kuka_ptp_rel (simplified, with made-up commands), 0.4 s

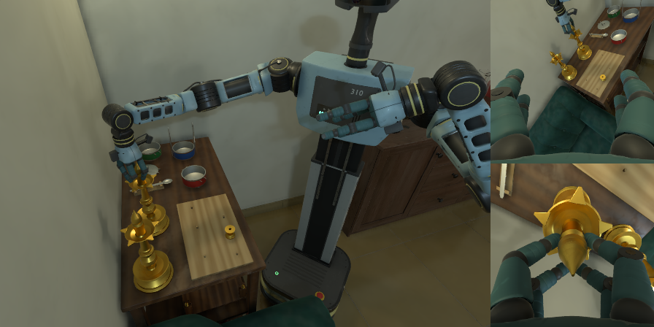R joints 64 50 -42 46 59 -97 -93, 544 -528 257, 0 0 -100, 18 98 0, 23, tips 19 -19 130, 19 20 131, -19 5 126, -19 -7 126. L joints 66 40 -26 117 -79 82 -125, 425 48 571, 19 -83 -53, -91 6 -42, 112, tips 19 66 131, 19 -66 131, -19 -66 131, -19 66 131. Torso joints 813. Base. Camera 980 154 867, -69 -40 -60, -52 86 2

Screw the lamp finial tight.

R: PTP_REL {A1 -3.32, A2 1.86, A3 4.31, A4 2.74, A5 -1.28, A6 -0.92, A7 48.75}
R: GRIP(8.1)
